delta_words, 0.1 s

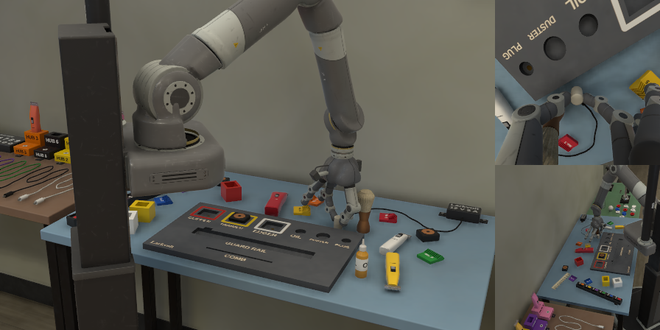R 251 693 1537, 0 100 0, -50 0 86, 17, tips 0 -22 175, 30 118 163, 0 18 176, -30 118 163. Base. Camera 732, 0 33 94, 100 0 0

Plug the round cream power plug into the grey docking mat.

R up 10 near 1 close 15t500525489i500492506m500462480r500492506 B500500500
